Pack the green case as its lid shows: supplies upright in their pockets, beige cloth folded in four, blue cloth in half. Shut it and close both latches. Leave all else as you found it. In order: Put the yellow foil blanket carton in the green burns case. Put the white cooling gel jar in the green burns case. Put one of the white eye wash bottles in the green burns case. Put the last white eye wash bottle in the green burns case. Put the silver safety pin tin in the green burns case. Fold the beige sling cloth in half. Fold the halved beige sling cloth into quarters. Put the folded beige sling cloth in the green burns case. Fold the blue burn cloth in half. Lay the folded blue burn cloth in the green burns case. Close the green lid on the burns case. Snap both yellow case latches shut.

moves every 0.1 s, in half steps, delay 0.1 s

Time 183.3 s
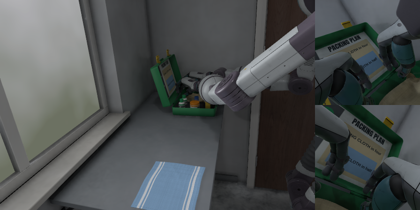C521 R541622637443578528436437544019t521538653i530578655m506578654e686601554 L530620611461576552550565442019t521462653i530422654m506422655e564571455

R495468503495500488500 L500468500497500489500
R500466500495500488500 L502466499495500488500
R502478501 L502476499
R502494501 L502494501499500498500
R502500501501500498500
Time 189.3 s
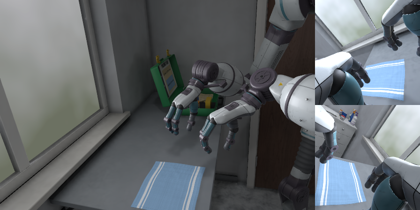C521 R513606455483598488422480441056t521520653i530596655m506596654e619600549 L539605421480598495594521526056t521480653i530404654m506404655e633564330

R440526447506472493500 L460526480505466491500
R439526445509470492500 L458528479505464491500e471518542
R441524445508470494500 L459526477504464493500e471516542
R442526443506470493500 L461526478504464493500e472516544
R442526443506470493500 L463528479507464492500e472518546
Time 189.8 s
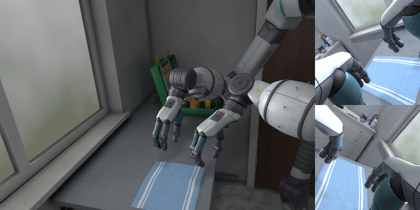C521 R499612441491599493439489422056t521520653i530596655m506596654e594594543 L529612416489599495583512554056t521480653i530404654m506404655e627569340

R440524443506470495500 L460526480504464493500e472514546
R440528443506470495500 L460528480504464493500e471514548
R443534446506472495500 L462534480504466493500e474512547
R451542452506476495500 L468544480504470493500
R469546470505484497500 L481546488501482496500
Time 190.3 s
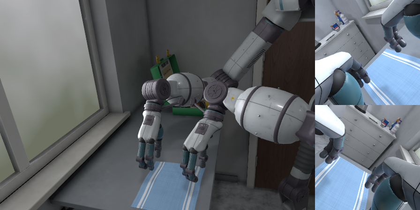C521 R483620427498600498462498407056t521520653i530596655m506596654e572586528 L518620410498600499561502579056t521480653i530404654m506404655e620573353

R487540486502492499500 L491542495500492500500
R499526498 L499524498
hold
hold
hold
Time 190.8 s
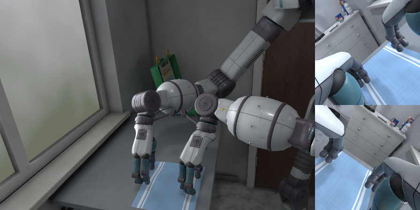C521 R479629423500600500470501405056t521520653i530596655m506596654e567584521 L515628409500600500554500584056t521480653i530404654m506404655e619576357

hold
hold
R500504500 L500506500
R500516500 L502516501
R500524500 L501524502
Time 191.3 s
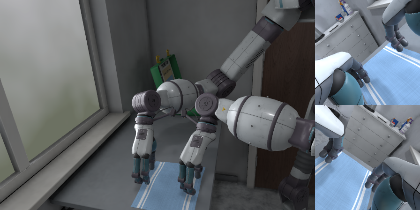C521 R479629422500600500470500405056t521520653i530596655m506596654e568585521 L515629408500600500554500584056t521480653i530404654m506404655e620576357

R500524500 L499524502
R500520500 L498518499
R500514500 L501516498
R500510500 L502512501
R500510500 L500510500t502499500m500499500
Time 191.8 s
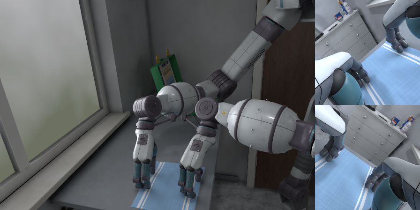C521 R479634423500600500470500405056t521520653i530596655m506596654e569585520 L515632409500600500554500584056t520481653i530404654m506404654e620577359

R500510500500500500500 L500508500
Lm500499501
hold
Rm500500501
Rt501501500
Rt501505500i500497500m500497500 Lt501497500i500503500m500503500
Ri500495500m500495500 Lt500495500i500505500m500505500
hold
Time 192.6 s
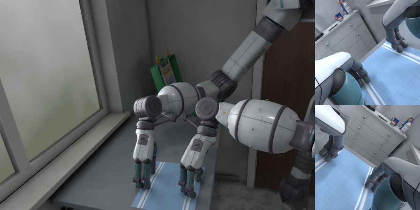C521 R479634422500600500470500405056t521519653i530596655m506596654e569586521 L516632409500600500554500584055t521480653i530404654m506404654e620577359

R498510499t501505500i500495500m500495500 Li500504500m500504500
Ri500495500m500495500 Lt500496500i500504500m500504500
Rt500505500i500495500 Li500504500m500504500
Ri500495500m500496500 Lt501496500i500504500m500504500
Rt500505500i500495500m500496500 Lt501496500i500504500m500504500
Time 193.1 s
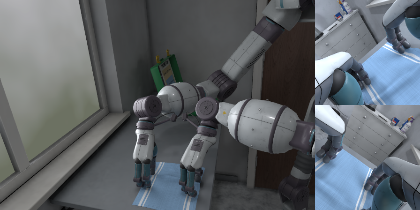C521 R479634422500600500470500405046t521523653i530589655m506588654e569586520 L516632409500600500554500584045t521477653i530410654m506411654e620577359

Rt501505500i500495500m500496500 L499510498t501495500i500504500m500504500
Rt501506500i500495500m500496500 Li500504500m500504500
R498512499t501506500i500495500m500496500 Lt501495500i500504500m500504500
Rt500506500i500495500m500496500 Li500504500m500504500
Rt500507500i500495500m500496500 Lt500495500i500504500m500504500
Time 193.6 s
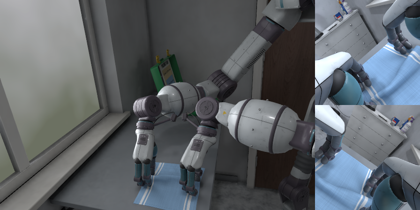C521 R479634422500600500470500405036t521526654i530582655m506582654e569585520 L516632409500600500554500584036t521473653i530416654m506417654e620577359

Rt500507500i500494500m500496501 Lt500495500i500504500m500504500
Rt500508500i500494500m500496501 Lt500495500i500504500m500504500
Rt501509499i500494500m500495500 Lt500494500i500505500m500504500
Rt501509499i500494499m500494499 Li499505500m500504500
Rt501509499i500494499m500494499 Lt501494500i499505500m500504500
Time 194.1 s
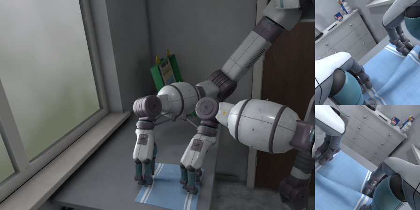C521 R479634422500600501470501405021t521533654i530573655m506574655e569585520 L516632409500600501554500584025t521468653i530422655m506424654e620577359

Ri500495500m500495500 Lt501494500i500505500m500504500
Rt500507499i500496500m500496500 Lt501494500i500505500m500504500
Rt500507499i500496500m500496500 Lt500494500i500505500m500504500
Rt500506500i500495500m500495500 Lt500494500i500506500m500504500
R500510500t500505500m500496500 L499510496t500494500i500506500m500504500
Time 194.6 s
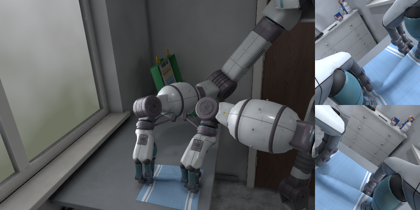C521 R479634422500600500470500405007t521540653i530566654m506567654e569585520 L516632409500600501554500584013t521463654i530429655m506430654e620577359

R499504502t500505500i500495500m500495500 L499504498t501493500i500506500m500504501
R499496502t500506500m500496500 L497498497t500493499i500506499m500505500
R498484499t500506500 L495488496t500493500i500506499m500505500
R498472499t500507500 L497478497t500494499m500505499
R500468500t500508499 L498474499t500493499
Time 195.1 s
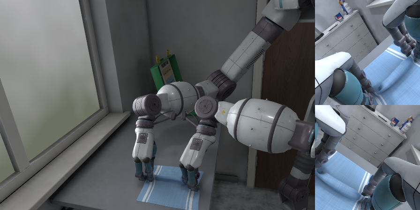C521 R479631422500600500470500405000t521545654i530563655m506561655e568585521 L515630408500600500554500584000t521455654i530436655m506437655e620577358

R502478501t501509497i499494498m500497499 L501484502501500498500i500505498m500502499
R502490501t501515495i499490496m500495498 Lt501488496i499508497m500503498
Rt502519493i499486495m501493497 Lt502482494i499512495m500505497
L500504500t502481494i499513495
Lt502481494m501505498
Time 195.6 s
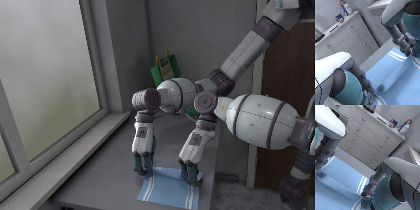C521 R479627422500600500470500405000t521546654i531563655m505560655e567584522 L515627409500600500554500584000t521454654i530436655m506439654e619576358

hold
Rm500495497
R501506502 L503506503
hold
hold
hold
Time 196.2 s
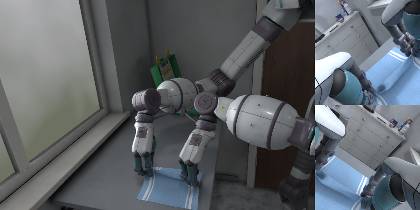C521 R479627423500600500470500405000t522546654i531562655m506560654e568584522 L515627409500600500554500584000t521454654i531437655m506439654e619576358

hold
hold
L500502500
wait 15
R502478501 L500478500e492490493
R504454501t503528489i497482492m501493496 L502452501t503473489i498519492m500507496e489484488
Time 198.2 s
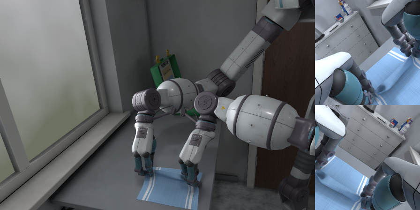C521 R479627423500600500470500405000t522546654i531562655m506560654e568584522 L515627409500600500554500584000t521454654i531437655m506439654e619576358

R510426503498502501500t504538483i497475488m501489494 L508426500498502501500t505463483i497526488m501511494e491478483
R527418508496506501500t504539482 L523416500496506501500t505462483e495480476
R552422513493512502500i493477489m502490494 L545420503494510505500t505462482i497526487e509484463
R578440519491516504500i496475488 L567436505491514508500e526490453
R596458522488520507500 L582454503489520509500e538494449
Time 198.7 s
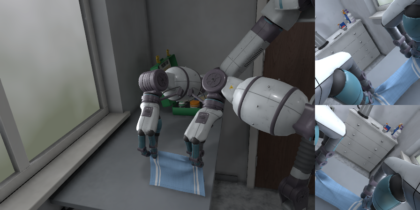C521 R487608425498600496464496407000t520548653i530562655m505559654e569584528 L522608409497600497559504581000t522453654i531437655m508439654e619571352

R603472524485522508500 L589466503487522509500e545494446
R605482525486522506500 L593478504487522509500e548494450
R603482524486522506500e610540543 L592478506486522511500e548492451
R601484524486522506500e617540534 L588480505489520509500e545490455
R596488522486520506500e615534527 L584482504490518507500e541490460
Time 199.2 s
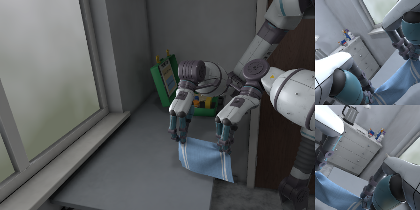C521 R514600430488598484447480418000t520548654i531562655m506560654e594594542 L545599410484598487572520566000t522453654i531437655m508439654e630570338

R575488516490516505500 L566484503490516507500e530490467
R553492511493512502500 L545490503493512504500e521492477
R527500506 L523498500
R506502502500502500500
hold
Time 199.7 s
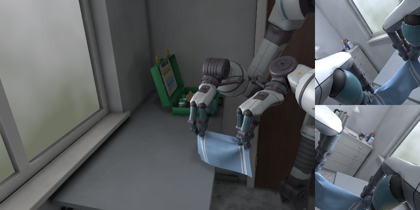C521 R528598433483596479439472426000t520548654i531562655m506560654e615600547 L558596410478596483577528557000t522453654i531437655m508439654e638568330

hold
hold
hold
R502498501 L500498500
R501498498 L498496499
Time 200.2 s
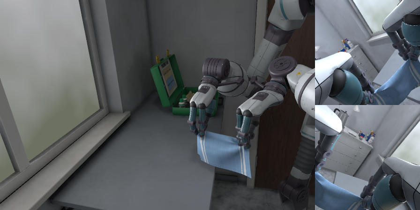C521 R528598433483596479439473426000t520548654i531562655m506560654e615600547 L558596410478596483577527557000t522453654i531437655m508439654e638568330

hold
L500500500
hold
hold
hold
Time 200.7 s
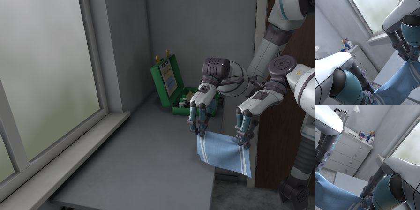C521 R528598433483596479439473426000t520548654i531562655m506560654e615600546 L558596410478596483577527557000t522453654i531437655m508439654e638568330

hold
hold
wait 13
B500500495
B500501485
B500502473
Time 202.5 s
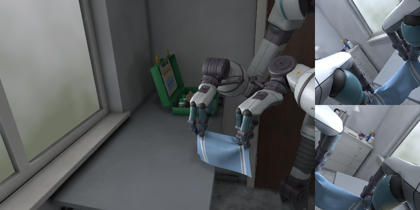C521 R528598433483596479439473426000t520548654i531562655m506560654e615600547 L558596410478596483577527557000t522453654i531437655m508439654e637568330

B501502462
B501503453
B501504444
B500504436
B501504429
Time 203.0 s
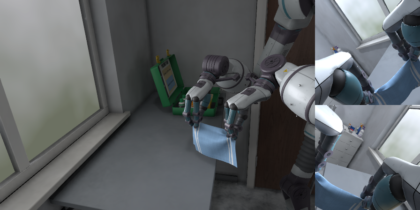C521 R526598450480596481429473435000t520548654i531562655m506560654e630600552 L553596423476596486584527547000t522453654i531437655m508439654e619568335

B501505425
B501505422
B501505421
B501505421
B501505424
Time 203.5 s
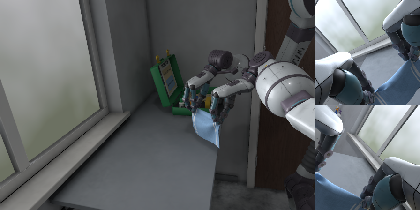C521 R531598490476596488413473459000t520548654i531562655m506560654e658600556 L549596456473596494594527519000t523453654i531437655m508439654e587568351

B501504428
B501504433
B501504440
R500500500 B501503449
B500502458
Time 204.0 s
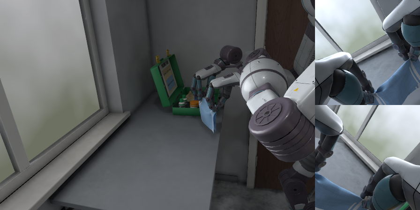C521 R545598522473596495405473483000t520548654i531562655m506560654e684600553 L553596485473596501596527494000t523454654i531437655m508440654e563568373

B500502468
B500501480
B500501492
hold
hold
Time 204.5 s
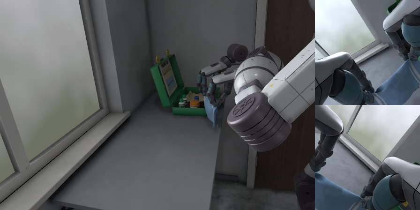C521 R553598533473596497404473493000t520548654i531562655m506560654e695600550 L557596496473596504595527484000t523454654i531437655m508440654e555568383

hold
hold
hold
hold
hold
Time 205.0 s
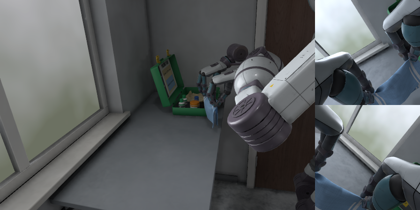C521 R553598533473596498404473492000t520548654i531562655m506560654e694600550 L557596495473596504595527484000t523454654i531437655m508440654e555568383

hold
hold
hold
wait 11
Re498506485
Re493518458
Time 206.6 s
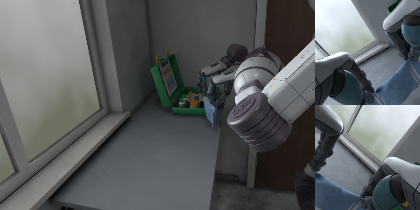C521 R553598533473596498404473492000t520548654i531562655m506560654e694600550 L557596495473596504595527484000t523454654i531437655m508440654e555568383

Re489526438
Re487526431
Re483524430
Re481522430
Re481520430
